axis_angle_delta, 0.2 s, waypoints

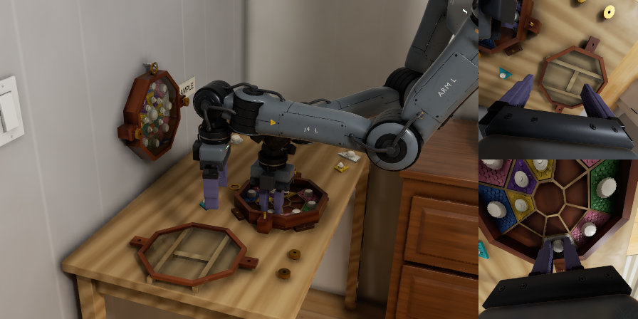R 447 -19 29, 0 0 -100, -98 21 0, 24. L 556 110 138, 0 0 -100, 0 100 0, 94. Base. Camera 341 1192 719, 14 -90 -42, -99 -15 0

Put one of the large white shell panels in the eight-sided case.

right position: 0.0 0.0 0.0; gripper: 3.0
left position: 0.0 0.0 0.0
base: 0.0 0.0 0.0
